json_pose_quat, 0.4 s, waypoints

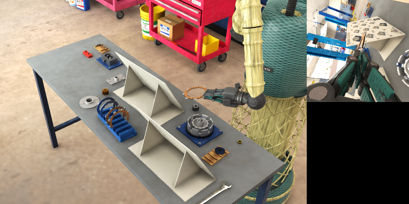R 586 -128 260, 14 -97 -22, -4 22 -98, 2. Camera 1828 530 1301, -61 -49 -62, -62 78 -1
{"arm": {"position": [0.586, -0.128, 0.260], "rotation": [0.044, -0.060, 0.779, -0.623], "gripper": 0.002}}

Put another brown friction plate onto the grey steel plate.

{"arm": {"position": [0.572, -0.094, 0.137], "rotation": [0.045, -0.063, 0.780, -0.621], "gripper": 0.000}}
